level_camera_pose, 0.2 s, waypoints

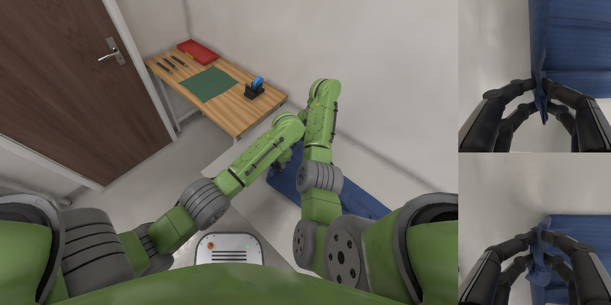R 339 608 477, 6 100 6, 72 0 -70, 1, tips 18 -3 146, 18 14 146, -18 14 145, -18 -3 145. L 196 610 331, 11 99 10, 72 -1 -70, 1, tips 19 13 146, 18 -4 144, -18 3 144, -18 21 144. Base. Head 0 58. Camera 722, 0 85 52, 100 0 0
R585652369506600506572500430001t500500500i500500500m500500500r500500500 L549653333511599510572499430001t500500500i500500500m500500500r500500500 B500500500 E500500

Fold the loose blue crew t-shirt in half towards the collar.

R585652369506600506572500430000t500530479i500457471m500459473r500539468 L550652332510599510572500430000t500470481i500537472m500536469r500461479 B477478500
